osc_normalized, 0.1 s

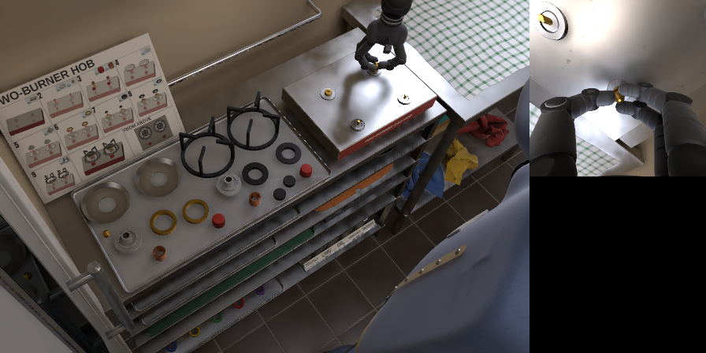R 646 -599 79, 0 0 -100, 84 55 0, 1, tips 0 -14 158, 15 10 160, -15 8 159. Base. Camera 143 457 1229, 34 -40 -85, -71 -70 4

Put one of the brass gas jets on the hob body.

[0.001, -0.003, 0.000, 0.001, -0.002, -0.285, 1.00, 0.000, 0.000, 0.000, 0.000, 0.000, 0.000, 0.000, 0.000, 0.000, 0.000, 0.000, 0.000]
